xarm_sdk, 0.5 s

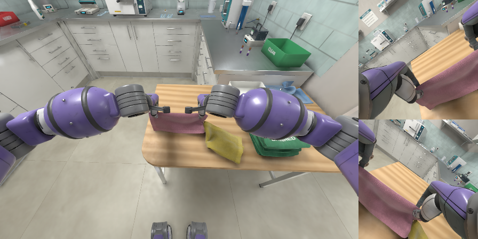R 497 -92 919, 7 0 -100, 100 0 7, 0, tips 16 38 124, 16 56 125, 7 45 62, -10 43 56. L 499 99 920, 8 0 -100, -100 0 -8, 0, tips 16 -39 123, 16 -57 124, 7 -45 63, -10 -43 56. Base. Head 0 52. Camera 160 0 1311, 62 0 -78, 0 -100 0
right.set_servo_cartesian([497.1, -91.9, 919.3, 175.7, -0.1, 89.8])
right.set_gripper_position(0)
right.move_thumb(16.2, 38.2, 123.8)
right.move_index(16.3, 55.7, 124.6)
right.move_middle(6.6, 45.1, 62.5)
right.move_ring(-10.3, 42.9, 55.9)
left.set_servo_cartesian([498.6, 99.5, 920.0, -175.6, -0.1, -90.1])
left.set_gripper_position(0)
left.move_thumb(15.8, -39.1, 122.7)
left.move_index(16.3, -57.1, 123.8)
left.move_middle(6.7, -45.0, 63.1)
left.move_ring(-10.0, -42.9, 55.7)
base.move(0.0, 0.0, 0.0)
head.move(-0.1, 51.7)

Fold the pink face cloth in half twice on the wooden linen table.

right.set_servo_cartesian([479.8, -91.9, 928.8, 175.2, -0.1, 89.8])
right.move_thumb(16.2, 48.4, 120.5)
right.move_index(18.2, 44.6, 120.6)
right.move_middle(6.6, 45.2, 62.5)
right.move_ring(-10.3, 43.0, 55.9)
left.set_servo_cartesian([480.6, 99.2, 929.0, -175.1, -0.1, -90.1])
left.move_thumb(16.7, -47.1, 119.9)
left.move_index(17.3, -50.6, 121.7)
left.move_middle(6.6, -44.7, 63.3)
left.move_ring(-10.0, -42.6, 55.9)
